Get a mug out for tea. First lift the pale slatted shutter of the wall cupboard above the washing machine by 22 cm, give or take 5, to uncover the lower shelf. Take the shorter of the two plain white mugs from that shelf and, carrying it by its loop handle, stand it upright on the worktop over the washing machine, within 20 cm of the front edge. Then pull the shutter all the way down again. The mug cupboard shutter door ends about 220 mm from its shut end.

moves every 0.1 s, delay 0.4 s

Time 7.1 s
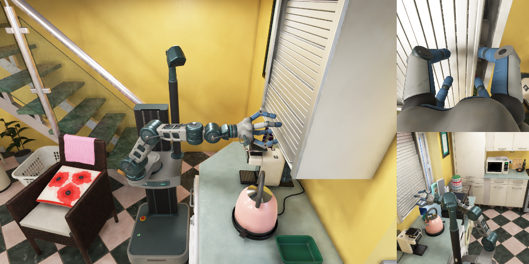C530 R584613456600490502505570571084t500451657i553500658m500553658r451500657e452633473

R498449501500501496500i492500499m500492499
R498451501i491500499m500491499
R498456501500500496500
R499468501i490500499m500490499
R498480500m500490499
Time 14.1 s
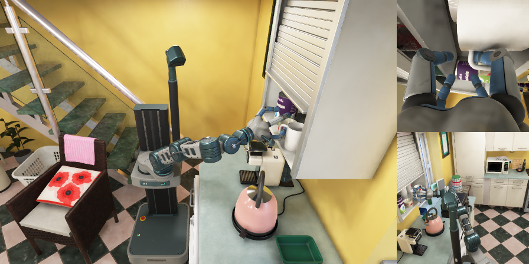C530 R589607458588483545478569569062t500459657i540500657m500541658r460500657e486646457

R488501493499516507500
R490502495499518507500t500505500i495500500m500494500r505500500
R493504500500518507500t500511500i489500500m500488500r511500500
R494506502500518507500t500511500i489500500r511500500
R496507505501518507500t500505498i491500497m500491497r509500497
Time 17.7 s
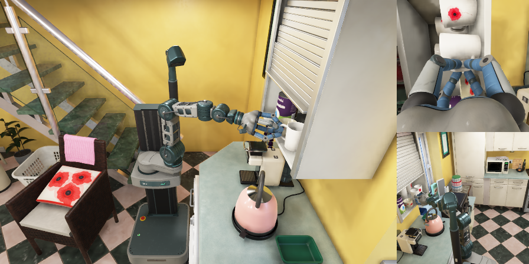C530 R589619454592512462519570569014t500484656i516500656m500517656r483500657e466623513

R499498499
hold
R499499500
hold
R496495501
R492489501
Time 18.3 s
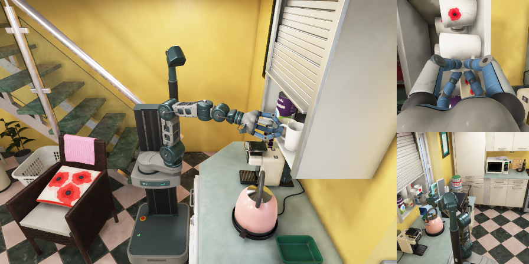C530 R589619454591512462519570569014t500484655i516500656m500517656r484500657e466623513

R481486502
R469489503
R457494504
R451497504
R448499503e465510519
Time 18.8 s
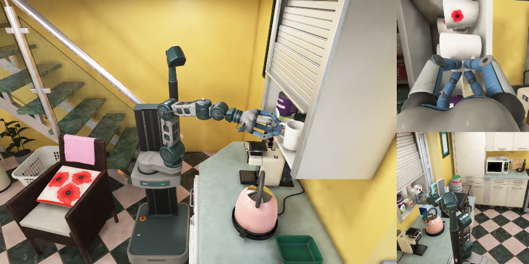C530 R585615455592512462519570569014t500484656i516500656m500517656r484500657e464623514

R447501501
R447502500
R447503499
R447506498t500518490i469500480m499470480
R449512497500498500500m499470480
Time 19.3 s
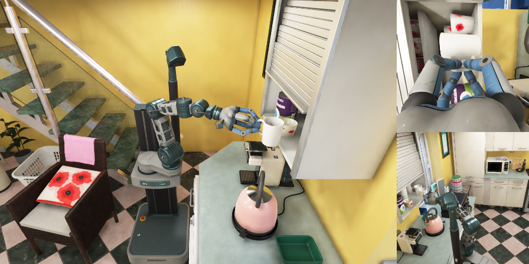C530 R559614456591512461520570569014t500484656i516500656m500517656r484500657e445627523

R454521495500496500500m499470480
R461532492500495501500m498470480
R471541491499493501500m498470480
R481547490499491500500m498470480
R487550488500491500500m498470480
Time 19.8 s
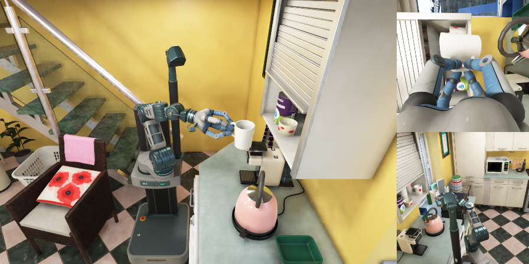C530 R532620455592512464518570569014t500484656i516500656m500517656r484500657e431636528

R490551488500491500500m498470480
R491547491500491500500m498470480
R492539492500493499500m498470480e487480459
R493533492500494499500i469500479m498470480e475481452
R493529494500495500500m498470480e478485454
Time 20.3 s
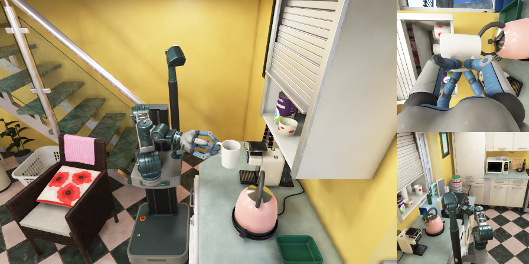C530 R522645450597512477508570571014t500484656i516500656m500517656r484500657e425633520

R495522496500496501500m498470480e490490466
R498515498499497500500m498470480e498494475
R498513498499497500500m498470480e500496477
R496513495500497500500m498470480e492497472
R496512496500498499500m498470480e484498469
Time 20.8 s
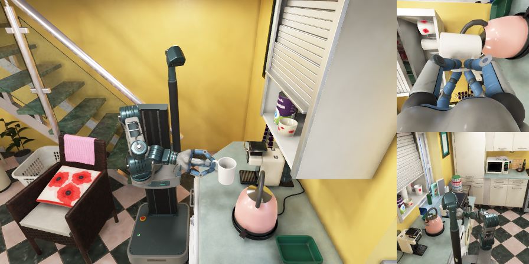C530 R519662446598512488500570572014t500484656i516500656m500517656r484500657e417624498

R496513497500498499500m498470480e483502471
R496514498500497499500m498470480e487507475
R496516497500497500500m497470480e490515481
R496518497499497500500m497470480r531500479e493523487
R496519498499496499500t499517490m497470480
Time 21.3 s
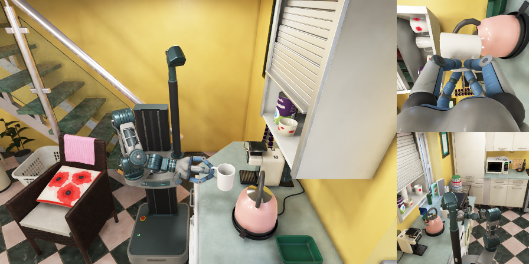C530 R517670444599512492497570571014t500484656i516500656m500517656r484500657e413623484

R496520497500496499500t499517490m497470480e499530495
R496524494500496499500t499517490m497470480e499537497
R493534492500494499500t499517490m497470480e501553492
R491545491500492500500t499517490m497470480e501561488
R490552490500492500500t499517490m497470480e500565486
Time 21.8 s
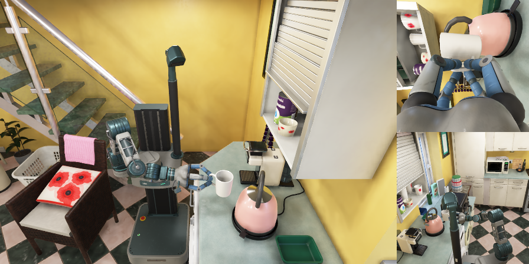C530 R516680443599512498492570571014t500484656i516500656m500517656r484500657e410634477

R491551493500493499500t499517490m497470480e500563485
R493548497499496499500t499517490m497470480e500557492
R495542500499498499500t499517490m497470480e500548497
R497531502t499517490m497470480e500536501
R498520501500500499500t499517490m497470480e500522500
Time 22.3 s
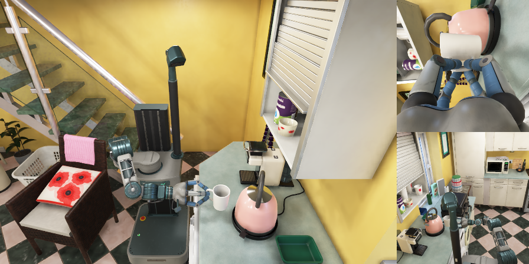C530 R512704439599513511483570570014t500484656i516500656m500517656r484500657e410665471

R499509500t499517490m497470480e500511500
Rt499517490m497470480
Rt499517490m497470480
Rt499517490m497470480
Rt499517490m497470480
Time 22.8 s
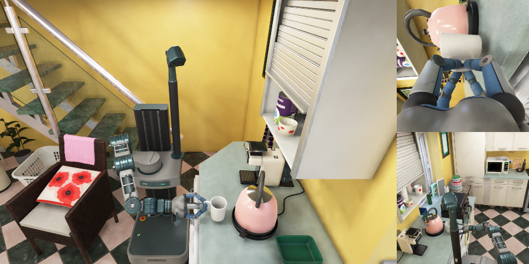C530 R510719439598512513482570569014t500484656i516500656m500517656r484500657e410681471

Rt499517490m497470480r532500479
R500503501t499517490m497470480
R500509501499500499500t499517490m497470480e500510502
R500512501t499517490m497470479e500516503
R500511500499500500500t499516491i472500481m497473482r529500481e500512502
R500507500t500507496i487500493m498487493r514500493e500507501
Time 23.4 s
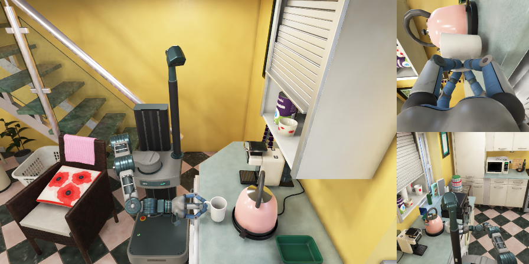C530 R510719440598512513482570569014t500484656i516500656m500517656r484500657e410681471

Rt500499500i501500500m500501500r499500500
R500501500t500497500i502500500m500503500r498500500
Rt500496500i504500500m500504500r496500500
hold
Rr498500499
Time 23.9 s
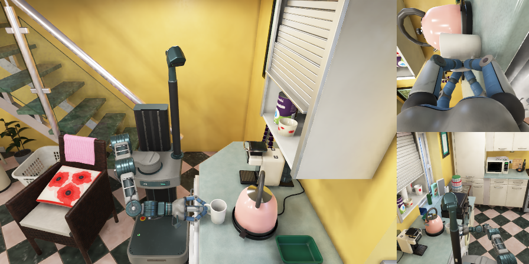C530 R510724440598513513482571568016t500483656i517500656m500518656r482500657e410686472

hold
Rt500499500i502500500m500502500r498500500
Rt500498501i503500501m500502501r497500501
R500501500t500498501m500502501
Rt500498501m500502501
Rr499500500
Ri501500500
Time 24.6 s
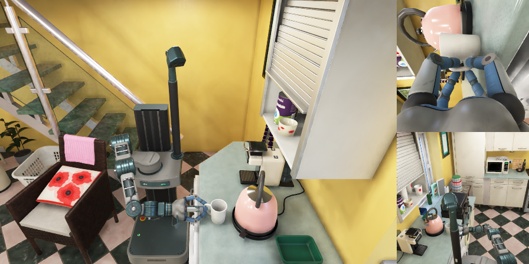C530 R510724440598512513482571568026t500478656i522500657m500522657r477500657e410687472

hold
R497500500t500491500i509500500m500509500r492500500
R489499499t500483500i516500500m500516500r484500500
R481495498
R477488497m500509500e487498505
R480479497i504500500
R491465499
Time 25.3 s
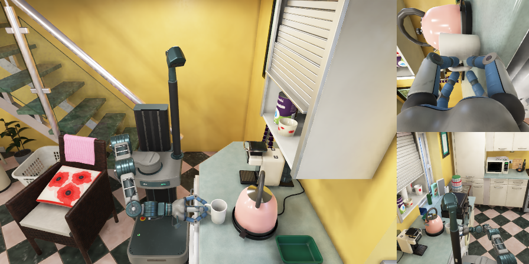C530 R510724440598513513482571568038t500471657i528500657m500528658r472500658e409686472

R501454500
R508448502
R511447503
R515448506500500499500
R520450508500501498500
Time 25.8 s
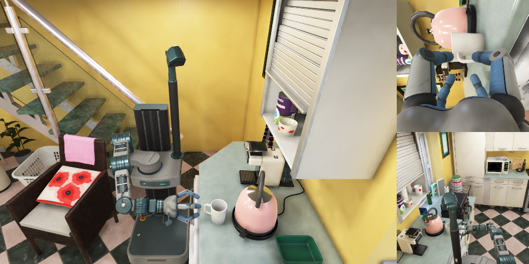C530 R501712438598512513482571568062t500459657i540500657m500540658r460500658e405678475

R523451510501501498500
R526452511501501498500
R527454511500502498500e512483513
R527454512500502497500e511484513
R526453513e510483510
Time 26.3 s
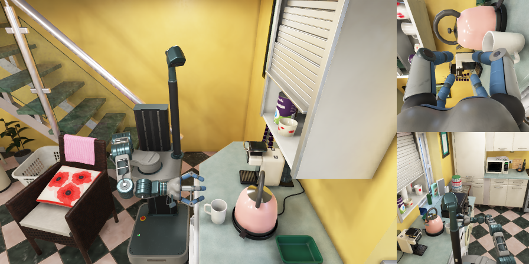C530 R509685441599511512484571568062t500459657i540500657m500540658r460500658e408663481

R526453512500501498500
R527454512500502497500
R527454512
R526454512500502498500
R526454510500502498500
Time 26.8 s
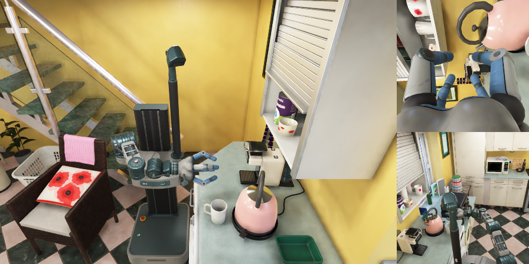C530 R523659447599508510487571569062t500459657i540500657m500540658r460500658e414653486

R527454512500502497500
R527454512
R527453512500502498500
R527453511501502497500
R527454511
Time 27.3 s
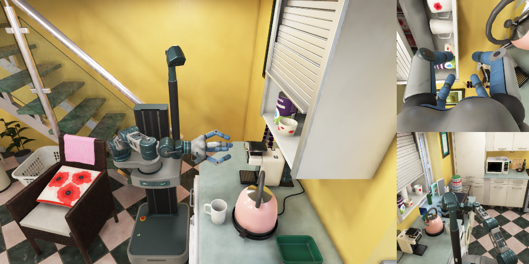C530 R538635454600504508492571570062t500459657i540500657m500540658r460500658e420646485

R527454511500502498500
R527454511500502497500
R527454513500502497500
R527454513500502498500
R528455512500502498500
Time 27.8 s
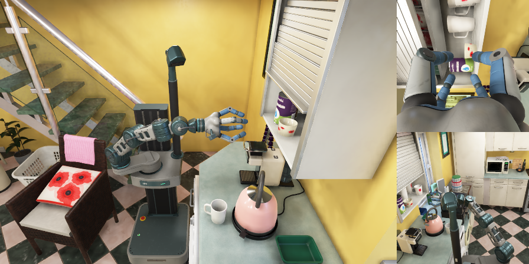C530 R552610460600500506496571570062t500459657i540500657m500540658r460500658e432642478

R530458511500501497500
R532465510500501498500
R534477508
R534487506500501499500
R529495502
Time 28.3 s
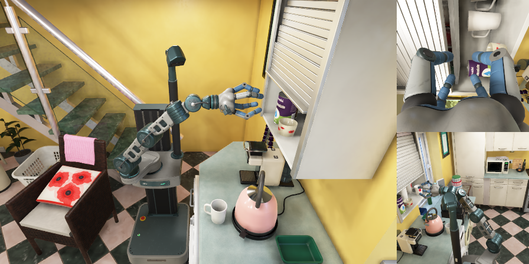C530 R567585466600497503500571571062t500459657i540500657m500540658r460500658e454636473

R520498501
R510498500
hold
hold
hold
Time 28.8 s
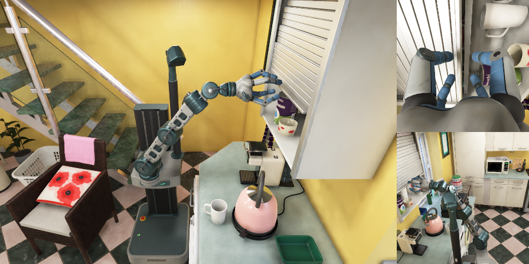C530 R583577469600496502502571571062t500459657i540500657m500540658r460500658e474634475

hold
R500507499
R500514499
R498521499
R499529500500500502500t500501500e483513500
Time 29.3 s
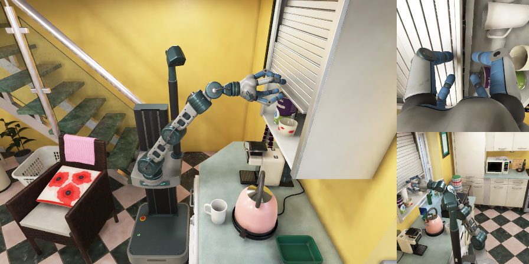C530 R585576469600495502502571571062t500459657i540500657m500540658r460500658e475634475

R500539500500500503500e482516501
R500545500500500504500r503500499
R500549500500500504500t500503500
R500550500500499504500
R499551500500499504500r504500499
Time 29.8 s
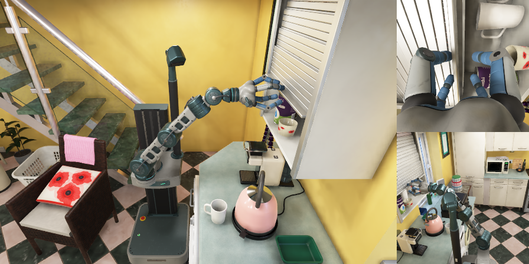C530 R584586469600496502502571571064t500458658i540500657m500540658r458500658e468640475

R500551500500500504500t500504499
R500550500500500504500e486516507
R500548500500499505500r505500499e489516505
R500540500
R500530500500500503500t500504499r505500499
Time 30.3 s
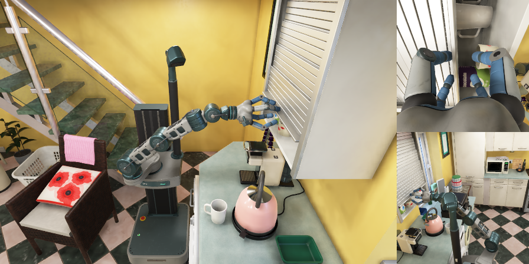C530 R584611469600501502498571570063t500458658i540500657m500540658r458500658e457647478

R500523500r505500499
R500518500r505500499
R500516500r505500499
R500514500
R500510500r505500499
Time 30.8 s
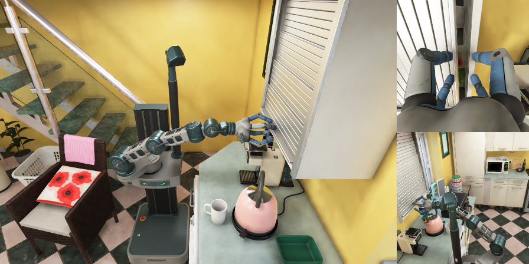C530 R584630469600506501495571570062t500459657i540500657m500540658r459500658e453653480

R501508500
hold
hold
R495500499t500496500i507500500m500507500r498500499
R486494499t500495500r497500499
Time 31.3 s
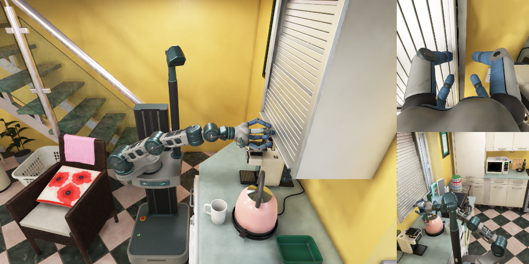C530 R583634469600506501495571570062t500459658i540500657m500540658r459500658e452654481

R472492499t500494500r496500499
R460492499r496500500
R454494500
R455496500
R464498500e468483516
R475499500r499500500e477483510
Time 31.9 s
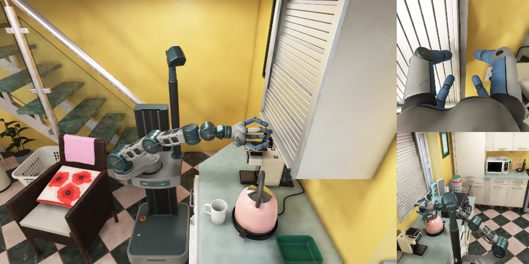C530 R575632469600507501494571570074t500454658i547500658m500547658r455500657e443650485

R487500499e487489504
hold
R500500500
hold
hold
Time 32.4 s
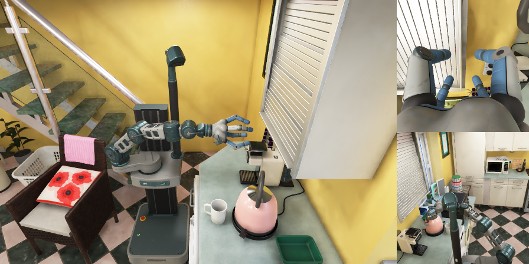C530 R557630468600507501494571570076t500452658i547500658m500547658r453500657e428643492

hold
hold
R499499499
hold
hold
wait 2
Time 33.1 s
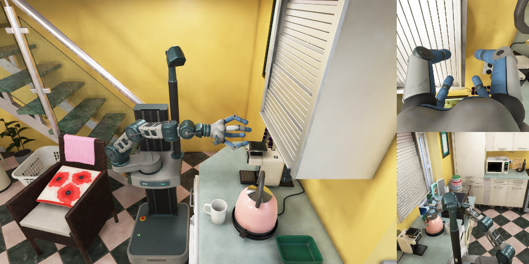C530 R556630468600507502494571570076t500452658i547500658m500547658r453500657e428643492

hold
hold
hold
hold
hold
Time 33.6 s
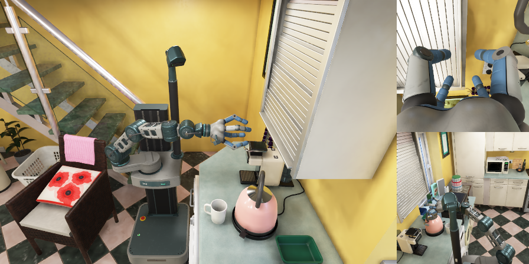C530 R556630468600507502494571570076t500452658i547500658m500547658r453500657e427643492

hold
hold
hold
hold
hold
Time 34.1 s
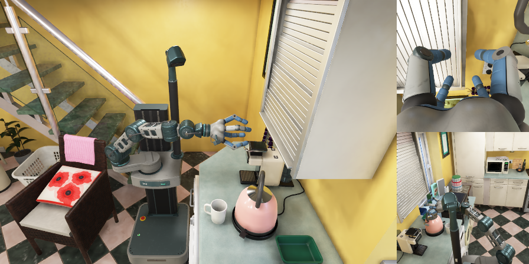C530 R556630468600507502494571570076t500452658i547500658m500547658r453500657e427643492

done
